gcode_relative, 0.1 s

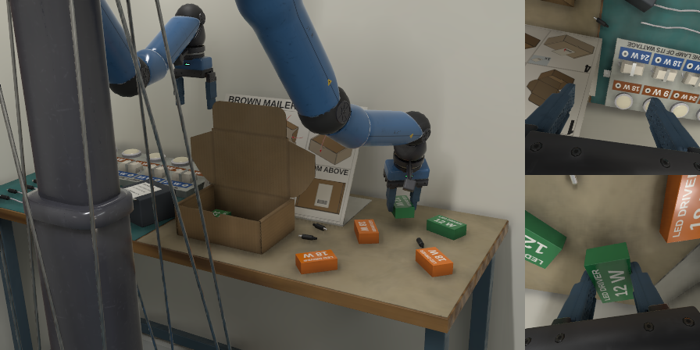R 619 -293 55, 29 19 -94, -55 83 0, 45. L 598 288 256, 0 0 -100, 0 100 0, 94. Base. Camera -847 -801 670, 81 49 -33, 51 -86 -3

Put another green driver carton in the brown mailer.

T1 G91 G1 X-11.7 Y0.6 Z15.6 A-0.1 B0.0 C-0.9 S38.4
